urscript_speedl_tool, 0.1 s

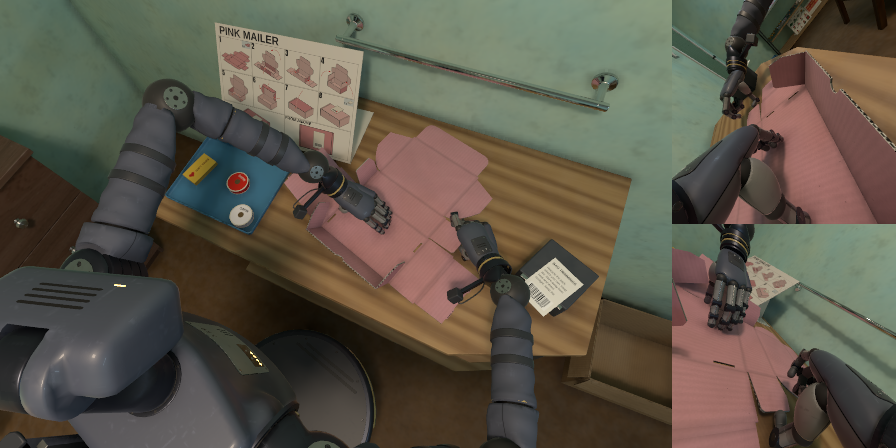R 183 925 382, -13 87 48, -24 -50 84, 31, tips 13 15 107, 16 78 107, 6 44 74, -10 40 66, -21 39 60. L -44 931 443, 10 99 12, -84 2 54, 96, tips 16 12 122, 21 -106 124, 3 -105 125, -13 -107 122, -28 -104 102. Base. Camera 945, -11 90 42, 99 12 0

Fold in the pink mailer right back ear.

speedl(in_tool([0.011, 0.047, -0.049, -0.14, -0.01, -0.01]), a=5) # right
rq_move(180) # right
set_thumb([0.000, 0.000, 0.000]) # right
set_index([0.000, 0.000, 0.000]) # right
set_middle([0.000, 0.000, 0.000]) # right
set_ring([0.000, 0.000, 0.000]) # right
set_little([0.000, 0.000, 0.000]) # right
speedl(in_tool([0.000, 0.000, 0.000, 0.00, 0.00, 0.00]), a=5) # left
rq_move(0) # left
set_thumb([0.000, 0.000, 0.000]) # left
set_index([0.000, 0.000, 0.000]) # left
set_middle([0.000, 0.000, 0.000]) # left
set_ring([0.000, 0.000, 0.000]) # left
set_little([0.000, 0.000, 0.000]) # left
set_base([0.000, 0.000, 0.00])
